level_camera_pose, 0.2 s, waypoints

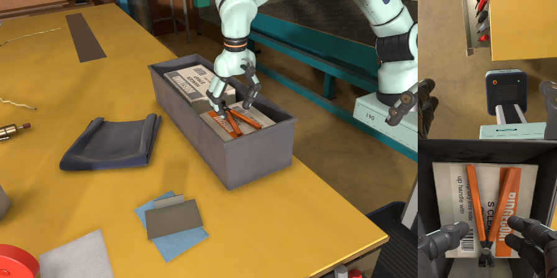R 35 424 790, -6 100 7, -92 -2 -40, 56, tips 0 -39 176, 15 40 178, -15 39 178. L 374 334 443, 0 100 0, -40 0 92, 152, tips 0 92 177, 15 -91 178, -15 -91 178. Camera 611, -5 56 83, 100 9 0
R509606447494600507408498460056t500500500i500500500m500500500 L594584361500600500460500592152t500500500i500500500m500500500

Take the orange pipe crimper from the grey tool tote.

R508610448494600507408498460057t500499500m500501500
